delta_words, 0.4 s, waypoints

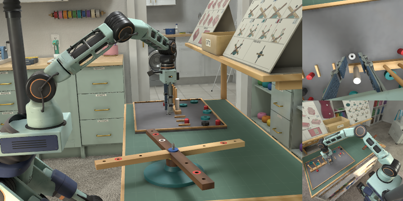R 67 415 1657, 0 100 0, -21 0 98, 41. Base. Camera 1204, -1 22 97, 100 4 0

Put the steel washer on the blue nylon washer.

R down 14 near 1 tipaway 0 B500500500
